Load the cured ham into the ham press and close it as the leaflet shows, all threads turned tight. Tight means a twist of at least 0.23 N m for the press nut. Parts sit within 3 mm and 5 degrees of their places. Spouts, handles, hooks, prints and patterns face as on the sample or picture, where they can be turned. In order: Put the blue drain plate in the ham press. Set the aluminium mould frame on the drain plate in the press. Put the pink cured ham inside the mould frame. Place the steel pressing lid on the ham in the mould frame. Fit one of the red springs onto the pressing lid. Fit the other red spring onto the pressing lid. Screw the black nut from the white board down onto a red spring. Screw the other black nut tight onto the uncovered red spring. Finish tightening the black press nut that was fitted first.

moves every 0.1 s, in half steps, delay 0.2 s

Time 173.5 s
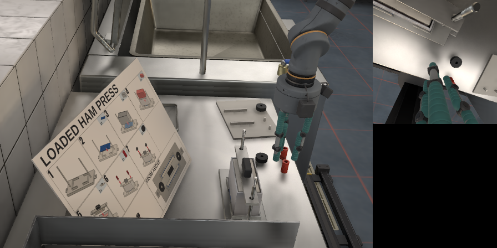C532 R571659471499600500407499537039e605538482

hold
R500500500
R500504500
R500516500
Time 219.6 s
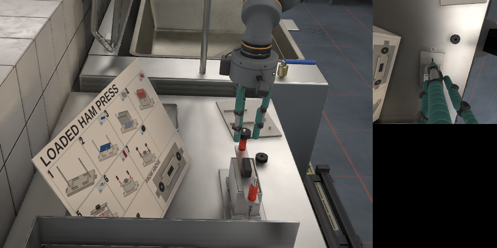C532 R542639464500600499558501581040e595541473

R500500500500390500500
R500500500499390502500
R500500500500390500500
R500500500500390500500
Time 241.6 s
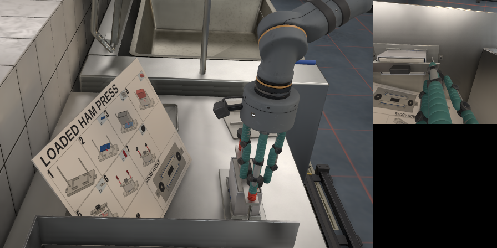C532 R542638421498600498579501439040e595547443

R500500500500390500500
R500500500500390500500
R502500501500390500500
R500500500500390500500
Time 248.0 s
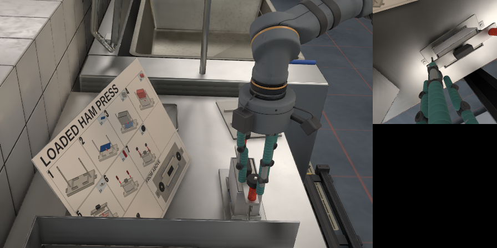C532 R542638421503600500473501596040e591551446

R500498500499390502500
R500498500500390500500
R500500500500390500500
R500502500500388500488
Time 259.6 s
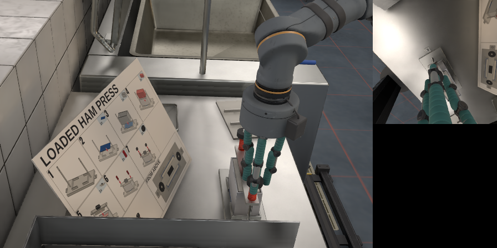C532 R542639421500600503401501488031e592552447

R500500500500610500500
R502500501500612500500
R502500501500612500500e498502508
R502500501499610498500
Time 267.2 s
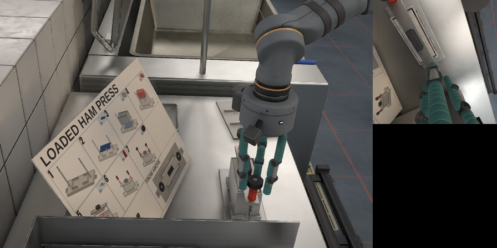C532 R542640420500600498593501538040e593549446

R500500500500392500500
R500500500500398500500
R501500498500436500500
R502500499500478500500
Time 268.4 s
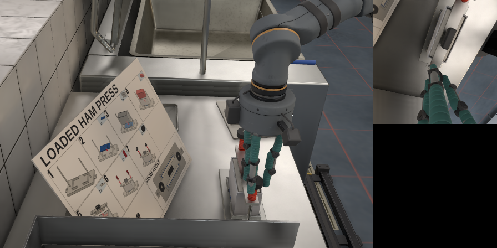C532 R542640421502600498552501585030e592550447

R501500496498600499500
R501500496499600498500
R501500498498600499500
R499502498498600499500
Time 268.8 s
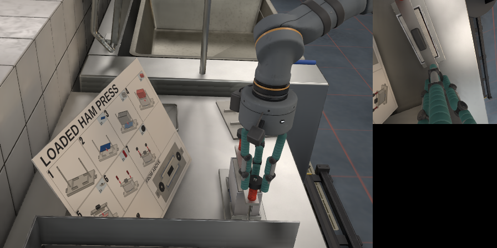C532 R542640421500600498596501527030e593548446

R499502498498600499500
R499502498498600499500
R499502498498600499500
R498502499498592499500
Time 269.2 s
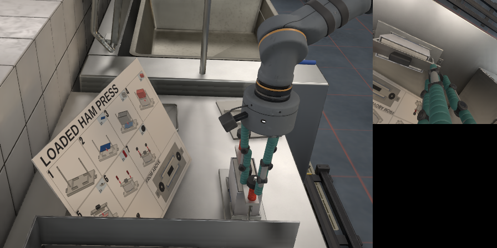C532 R542640421498600499589501455030e594547444

R498502499498558499500
hold
hold
hold
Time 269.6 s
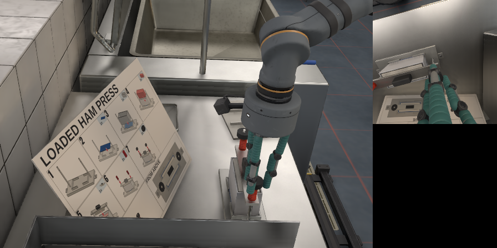C532 R542640420497600500546501411030e595547442

R498500499498458499510
R498500499498416499500
R498502499498400501500
R501502502499400502500
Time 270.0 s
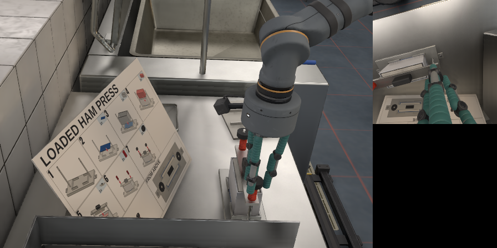C532 R542640420498600500556501417031e595547442

R502498501500400500500
R502498499500400500500
R500502500500398500500
R500502500500400500500
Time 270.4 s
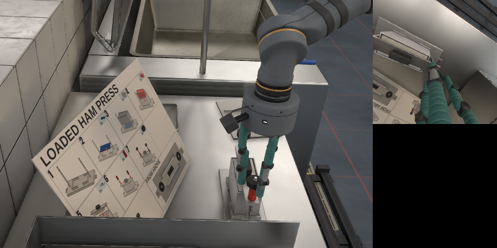C532 R542640420499600498597501477040e594547444

R500500500498400499500
R500498500498400499500
R500500500500400500500
R500500500500400500460
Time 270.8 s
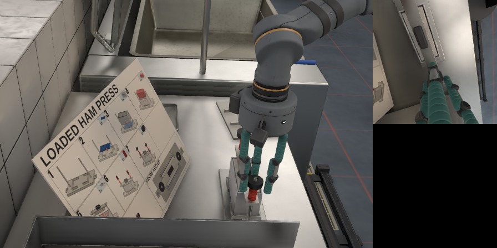C532 R542640420501600497586500550040e592549446

R500500500499400502500
R502500501500406500500
R499500502500442500500
R501500498500478500500
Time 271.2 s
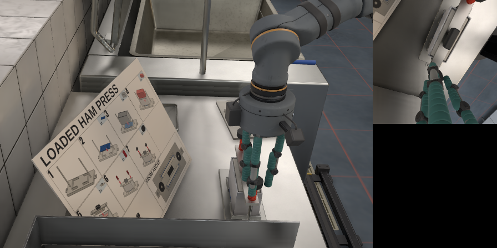C532 R542640420502600499528501596036e591551446

hold
hold
hold
hold
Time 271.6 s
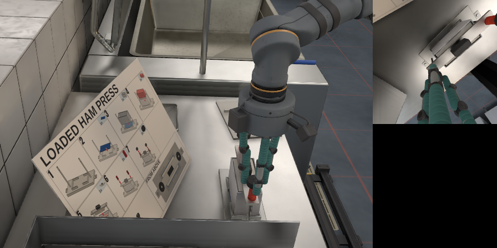C532 R542640421503600500502500600030e591551446

R501500498498542499500
R501500498498584499500
R501500498500598500500
R501500498498598499500
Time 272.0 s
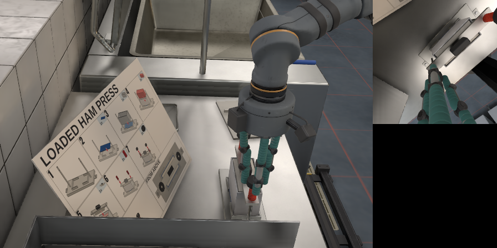C532 R542640421503600499514500599030e591551446

R501500498498598499500e503494505
R501500498498598499500
R501500498498600499500
R501500498498596499500
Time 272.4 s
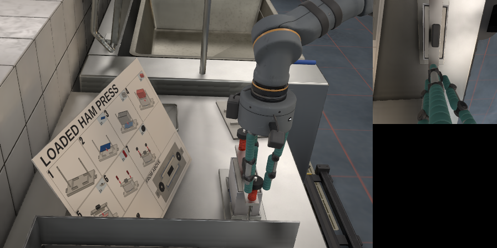C532 R542640420501600498577500564030e592549446

R500500500498574499500
R500500500500470500500
hold
hold
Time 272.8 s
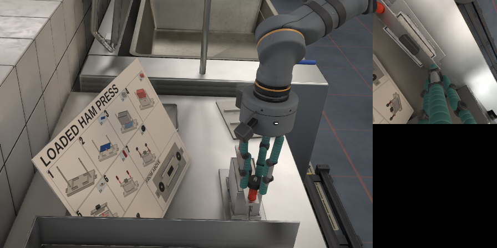C532 R542640420499600498600501505030e593548446

hold
hold
R500500500500532500500
R500500500500560500500
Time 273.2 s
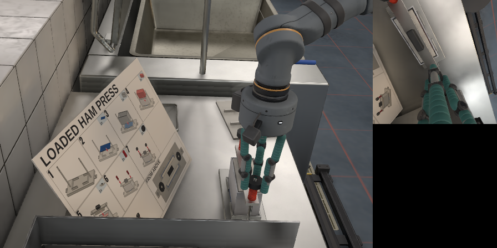C532 R542640420500600498596501528030e593549446

R500500500500546500500
R500500500500518500500
hold
hold
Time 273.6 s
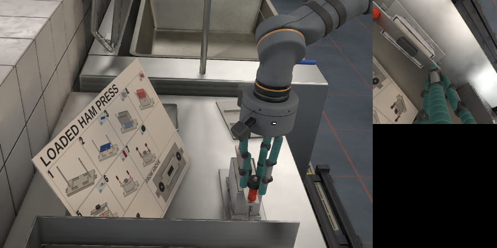C532 R542640420499600498600501501030e593548445

R500500500500504500516
hold
hold
hold
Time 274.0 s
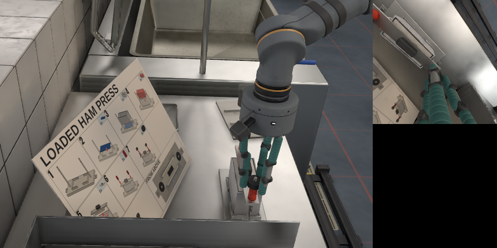C532 R542640420499600498600501500032e593548445

hold
hold
R500490500
R500470500
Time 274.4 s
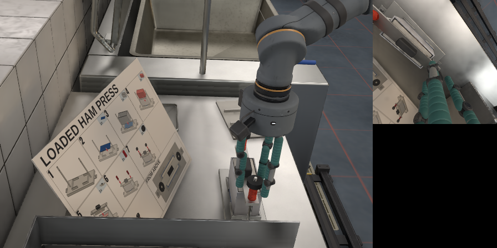C532 R542640420499600498600501499046e594548445

R500462508500494500508
R499470523500484500500
R499482539500474500500
R500494550501466498500
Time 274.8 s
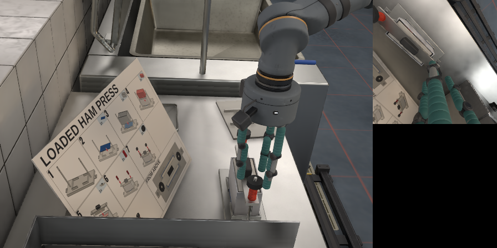C532 R542634422499600498600501502050e595547446

R498500554502464499500
R499500552502464501500
R499500552502462501500
R498500554500462500500
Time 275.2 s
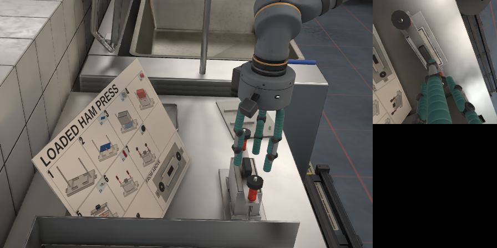C532 R542633432500600499596501527054e595544453

R498500554501464498500
R498500554502464499500
R498500554502464501500
R498500554502464501500
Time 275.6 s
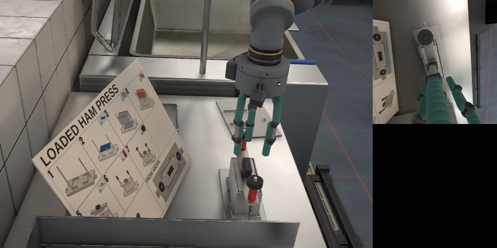C532 R542633444500600499585500553054e595542460

R498500554500462500500
R499500552500462500500
R500504550502466501500
R499508544502470501500
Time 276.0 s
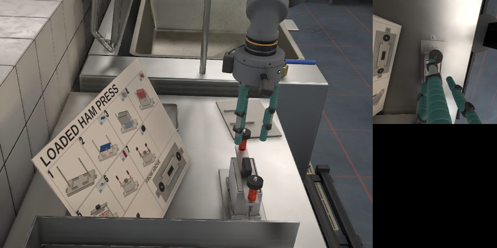C532 R542633456500600500567500575054e596541467

R499518531502478499500
R499534516501488498500
R500534506500496500500
hold
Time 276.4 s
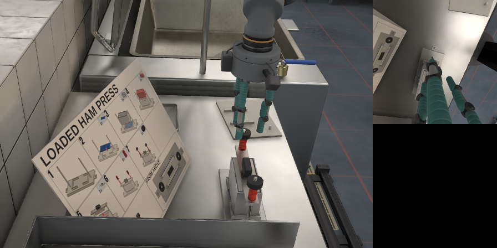C532 R542636464500600501550499586054e596540473

R500502500
hold
R500500500500500500460
R500500500500500500460
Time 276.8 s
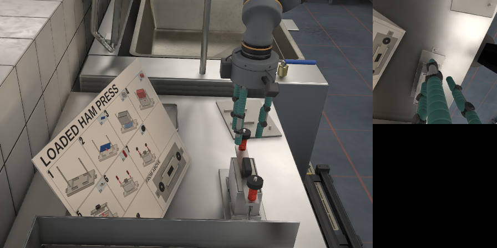C532 R542639464500600501550499587054e595541473

R500500500500500500460
R500500500500500500460
R500500500500500500461
hold
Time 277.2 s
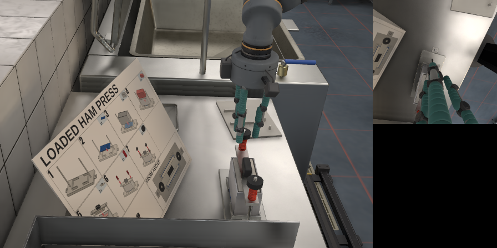C532 R542639464500600501550499587034e595541473

hold
hold
hold
hold
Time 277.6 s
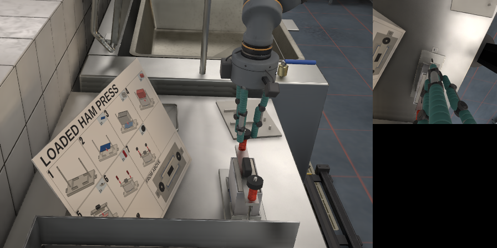C532 R542639464500600501550499587030e595541473

hold
hold
R498500499500546500500
R498500499500590500500
R498500499500606500500
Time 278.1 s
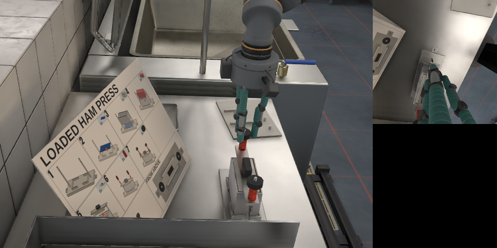C532 R542639464500600501553499585030e595541473

R498500501501608498500
R499500502501610498500
R499500502500608500500
R499500502498608499500
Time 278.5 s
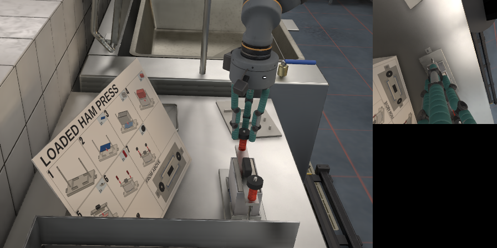C532 R542639464500600501598499521030e594541471

R499500502498608499500
R499500502498608499500
R499500502498610499500
R499500502498610499500
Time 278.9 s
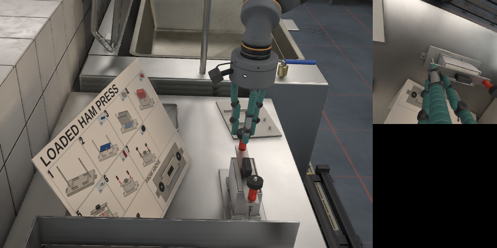C532 R542639464500600500583500444030e595541469

R499500502498600499500
R500500500498562499500
R500500500498524499500
hold
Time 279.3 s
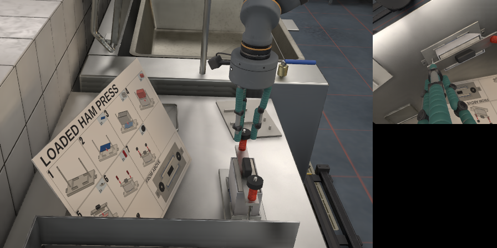C532 R542639464500600500522500402030e595541467

hold
R502500501498452499510
R502500501498406499500
R502500501498390499500
